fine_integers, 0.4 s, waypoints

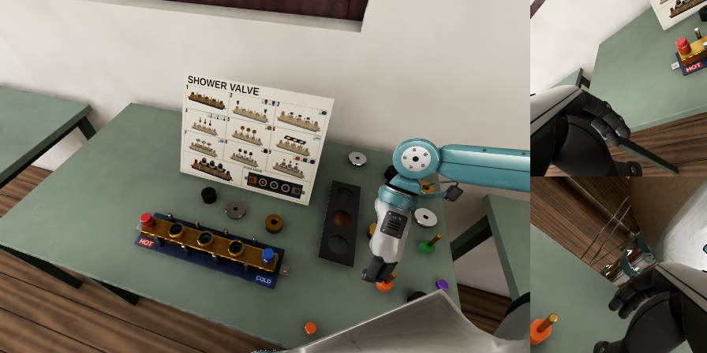R 228 -297 119, 0 1 -100, -71 70 0, 39, tips 15 21 124, 24 75 125, 6 76 125. L 346 393 179, 0 0 -100, -99 15 0, 29, tips 15 -25 124, 24 -69 125, 7 -69 126. Base. Head -19 50. Camera 110 -25 621, 61 -20 -77, -32 -95 0
22792,-29736,11858,-12073,28984,75,3946,1534,2085,12419,2387,7487,12532,643,7575,12473,34560,39312,17946,20505,-23772,-46,2939,1506,-2467,12423,2406,-6891,12538,670,-6921,12561,0,0,0,-3243,8731

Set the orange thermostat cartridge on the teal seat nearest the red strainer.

20000,-34521,10314,-14455,27893,39,4059,1536,1923,12414,2387,7525,12509,642,7437,12470,34570,39318,17947,20508,-23773,-58,2944,1525,-2463,12420,2404,-6896,12536,673,-6924,12562,10,-9,4,-3237,8731
